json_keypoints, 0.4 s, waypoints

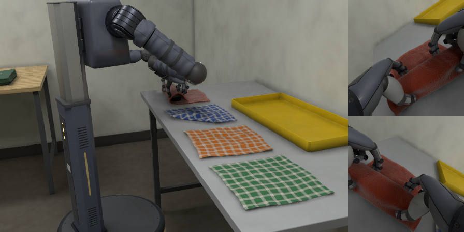R 427 17 42, 15 18 -97, 96 -26 10, 54, tips 16 6 124, 24 77 125, 7 75 125, -10 40 66, -22 39 59. L 472 137 42, 0 -23 -97, -89 44 -10, 55, tips 15 -6 125, 24 -77 125, 7 -75 126, -10 -40 66, -22 -39 59. Base. Camera -540 -1517 530, 50 81 -32, 85 -53 -4
{"right": {"points": [409.2, -4.8, 158.6, 391.3, 26.4, 38.2, 462.8, 7.2, 45.5], "thumb": [16.0, 6.3, 124.4], "index": [24.1, 76.5, 125.4], "middle": [6.6, 74.9, 125.3], "ring": [-9.8, 40.0, 66.0], "little": [-21.5, 39.3, 59.4]}, "left": {"points": [472.3, 164.7, 158.6, 438.5, 153.6, 38.0, 505.2, 120.4, 45.7], "thumb": [15.1, -6.1, 124.6], "index": [23.8, -77.0, 125.4], "middle": [6.5, -75.0, 125.6], "ring": [-9.9, -40.5, 65.6], "little": [-21.5, -39.4, 59.4]}, "base": [0.0, 0.0, 0.000]}

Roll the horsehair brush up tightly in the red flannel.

{"right": {"points": [409.1, -4.6, 158.3, 399.1, 24.3, 38.8, 454.5, 9.5, 44.5], "thumb": [16.6, 32.6, 121.3], "index": [23.1, 64.5, 123.4], "middle": [6.1, 62.7, 122.1], "ring": [-9.8, 40.0, 61.7], "little": [-20.5, 40.3, 55.1]}, "left": {"points": [472.1, 165.1, 158.4, 446.0, 150.2, 38.7, 497.5, 124.5, 44.6], "thumb": [16.1, -31.1, 121.6], "index": [22.8, -65.0, 123.4], "middle": [5.5, -63.0, 121.6], "ring": [-9.8, -40.4, 60.4], "little": [-20.0, -39.4, 55.2]}}
